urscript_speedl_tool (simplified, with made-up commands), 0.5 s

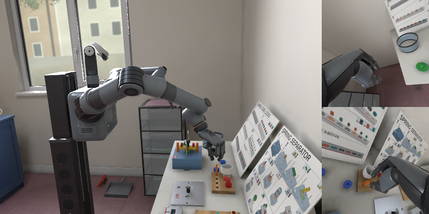R 217 477 1064, 0 100 -1, 77 -1 -63, 4, tips 17 32 124, 25 60 125, 6 44 75, -13 41 67. L 76 360 1622, 0 100 1, -98 0 -22, 21, tips 17 -28 123, 25 -66 125, 6 -66 125, -13 -40 67. Base. Camera 573, -1 22 98, 100 5 0

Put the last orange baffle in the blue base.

right: speedl(in_tool([0.000, 0.001, 0.040, 0.02, 0.00, 0.02]), a=5)
right: rq_move(245)
right: set_thumb([0.000, 0.000, 0.000])
right: set_index([0.000, 0.000, 0.000])
right: set_middle([0.000, 0.000, 0.000])
right: set_ring([0.000, 0.000, 0.000])
left: speedl(in_tool([0.000, 0.000, 0.000, 0.00, 0.00, 0.00]), a=5)
left: rq_move(198)
left: set_thumb([0.000, 0.000, 0.000])
left: set_index([0.000, 0.000, 0.000])
left: set_middle([0.000, 0.000, 0.000])
left: set_ring([0.000, 0.000, 0.000])
set_base([0.000, 0.000, 0.000])
